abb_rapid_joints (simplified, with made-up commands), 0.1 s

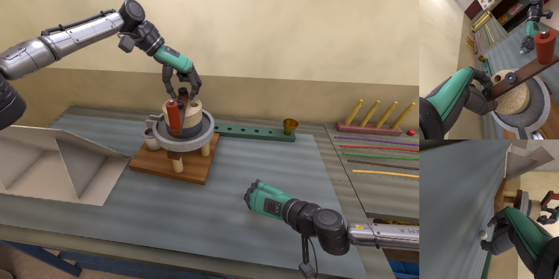R joints 86 57 -125 125 -20 -33 35, 435 -88 39, 77 -5 -64, 6 100 0, 23, tips 15 21 124, 15 73 125, 6 43 74, -10 40 66, -22 39 59. L joints 100 33 -91 54 126 -77 -66, 613 166 250, 1 0 -100, -13 99 -1, 37, tips 15 -21 124, 24 -73 125, 6 -74 125, -10 -40 66, -21 -39 59. Torso joints 278. Base. Head 8 38. Camera 124 12 537, 72 11 -68, 14 -99 -1
T_ROB_R: MoveAbsJ [85.8,56.6,-124.5,125.2,-20.4,-32.5,34.8], v10, fine, tool0;
T_ROB_R: g_MoveTo 22.6;
T_ROB_R: Set_thumb [14.8,20.5,124.0];
T_ROB_R: Set_index [15.1,72.9,125.0];
T_ROB_R: Set_middle [6.0,43.3,74.3];
T_ROB_R: Set_ring [-9.8,40.0,66.3];
T_ROB_R: Set_little [-21.6,39.0,59.4];
T_ROB_L: MoveAbsJ [100.2,33.4,-91.0,53.6,125.6,-76.5,-65.7], v10, fine, tool0;
T_ROB_L: g_MoveTo 37.3;
T_ROB_L: Set_thumb [15.1,-20.9,124.0];
T_ROB_L: Set_index [23.6,-72.9,125.3];
T_ROB_L: Set_middle [6.3,-73.6,125.0];
T_ROB_L: Set_ring [-9.6,-40.4,66.1];
T_ROB_L: Set_little [-21.3,-39.1,59.5];
Set_torso [277.8];
Set_base [0.0,0.0,0.0];
Set_head [8.0,38.0];

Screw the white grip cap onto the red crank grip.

T_ROB_R: MoveAbsJ [84.1,55.0,-123.1,121.3,-21.7,-30.2,36.2], v200, fine, tool0;
T_ROB_R: g_MoveTo 18.2;
T_ROB_R: Set_thumb [14.8,24.5,124.0];
T_ROB_R: Set_index [15.1,68.9,125.0];
T_ROB_R: Set_middle [6.0,44.1,73.9];
T_ROB_R: Set_ring [-9.9,40.0,66.6];
T_ROB_R: Set_little [-21.3,39.0,59.0];
T_ROB_L: MoveAbsJ [100.3,33.5,-91.0,53.7,125.6,-76.5,-65.7], v10, fine, tool0;
T_ROB_L: g_MoveTo 37.6;
T_ROB_L: Set_thumb [15.2,-20.7,124.0];
T_ROB_L: Set_index [23.3,-72.1,125.3];
T_ROB_L: Set_middle [6.3,-73.7,125.0];
T_ROB_L: Set_ring [-9.7,-40.3,65.5];
T_ROB_L: Set_little [-21.1,-39.1,59.5];
Set_head [7.8,37.9];
